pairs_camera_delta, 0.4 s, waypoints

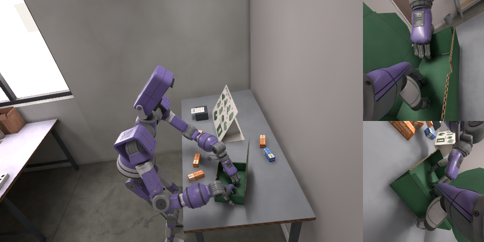R 298 457 1360, 53 80 30, 28 -50 82, 36, tips 16 23 124, 21 76 125, 4 72 125, -12 70 122. L 313 371 1491, 25 78 58, -45 -43 78, 40, tips 14 -24 123, 21 -80 125, 4 -79 125, -13 -79 121. Base. Camera 1226, -17 -80 -58

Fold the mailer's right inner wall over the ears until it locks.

R: position x=+0 y=+1 z=-2 rotation rx=+2.9 ry=+0.3 rz=-1.1 grip=-22 thumb thumb_x=+0 thumb_y=+7 thumb_z=-1 index index_x=-1 index_y=-6 index_z=+0 middle middle_x=+0 middle_y=-6 middle_z=-1 ring ring_x=+0 ring_y=-3 ring_z=+0 | L: position x=+0 y=+4 z=+5 rotation rx=+0.6 ry=-0.3 rz=+0.2 grip=+6 thumb thumb_x=+1 thumb_y=+8 thumb_z=+1 index index_x=+0 index_y=+2 index_z=+0 middle middle_x=+0 middle_y=+0 middle_z=+0 ring ring_x=+0 ring_y=+0 ring_z=+0 | base forward=+0 left=+0 turn_left=+0.0
